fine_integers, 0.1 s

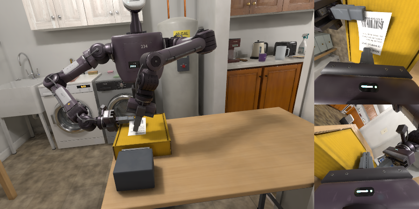R 408 -70 91, 7 100 0, 45 -3 89, 0. L 501 -50 91, -2 -34 -94, 5 94 -34, 0. Base. Camera 1169 -1 436, -93 7 -35, 10 99 -8
40797,-7008,9097,-5406,-19686,-20051,0,50052,-5034,9051,-845,-30826,5479,0,0,0,0

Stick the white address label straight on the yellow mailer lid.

40807,-7020,9108,-5397,-19684,-20059,0,50047,-5047,8925,-846,-30832,5482,36,1,-14,-1
